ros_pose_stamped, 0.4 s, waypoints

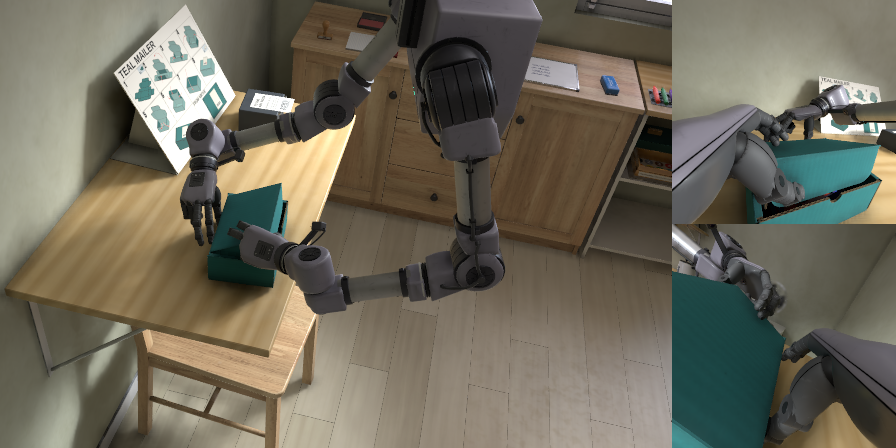R 470 -6 1030, -20 38 -91, 16 92 35, 95, tips 16 -9 123, 25 96 127, 5 106 125, -11 40 66, -27 38 59. L 361 69 1091, 10 -77 -62, -95 10 -28, 65, tips 15 -8 125, 24 -87 125, 5 -89 125, -11 -40 66, -27 -38 59. Base. Camera 306 1209 2133, -7 -75 -66, -100 1 10
right_pose: {position: {x: 0.4705, y: -0.0061, z: 1.0302}, orientation: {x: -0.063, y: -0.974, z: -0.186, w: 0.112}}
right_gripper: {position: 0.0947}
right_thumb: {thumb_x: 0.0158, thumb_y: -0.0086, thumb_z: 0.1230}
right_index: {index_x: 0.0250, index_y: 0.0964, index_z: 0.1271}
right_middle: {middle_x: 0.0050, middle_y: 0.1059, middle_z: 0.1252}
right_ring: {ring_x: -0.0113, ring_y: 0.0399, ring_z: 0.0658}
right_little: {little_x: -0.0270, little_y: 0.0376, little_z: 0.0591}
left_pose: {position: {x: 0.3607, y: 0.0691, z: 1.0908}, orientation: {x: 0.557, y: -0.709, z: 0.372, w: 0.222}}
left_gripper: {position: 0.0646}
left_thumb: {thumb_x: 0.0145, thumb_y: -0.0082, thumb_z: 0.1248}
left_index: {index_x: 0.0241, index_y: -0.0869, index_z: 0.1252}
left_middle: {middle_x: 0.0050, middle_y: -0.0887, middle_z: 0.1250}
left_ring: {ring_x: -0.0113, ring_y: -0.0404, ring_z: 0.0656}
left_little: {little_x: -0.0271, little_y: -0.0377, little_z: 0.0593}
base: {forward: 0.0000, left: 0.0000, turn_left: 0.000}

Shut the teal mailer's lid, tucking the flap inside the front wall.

right_pose: {position: {x: 0.4695, y: -0.0062, z: 1.0298}, orientation: {x: -0.062, y: -0.974, z: -0.185, w: 0.112}}
right_gripper: {position: 0.0960}
right_thumb: {thumb_x: 0.0153, thumb_y: -0.0110, thumb_z: 0.1232}
right_index: {index_x: 0.0258, index_y: 0.1025, index_z: 0.1258}
right_middle: {middle_x: 0.0050, middle_y: 0.1055, middle_z: 0.1251}
right_ring: {ring_x: -0.0115, ring_y: 0.0399, ring_z: 0.0659}
right_little: {little_x: -0.0272, little_y: 0.0378, little_z: 0.0588}
left_pose: {position: {x: 0.3336, y: 0.0716, z: 1.0804}, orientation: {x: 0.542, y: -0.724, z: 0.396, w: 0.161}}
left_gripper: {position: 0.0619}
left_thumb: {thumb_x: 0.0132, thumb_y: -0.0097, thumb_z: 0.1237}
left_index: {index_x: 0.0239, index_y: -0.0875, index_z: 0.1252}
left_middle: {middle_x: 0.0050, middle_y: -0.0860, middle_z: 0.1251}
left_ring: {ring_x: -0.0115, ring_y: -0.0403, ring_z: 0.0657}
left_little: {little_x: -0.0274, little_y: -0.0376, little_z: 0.0585}
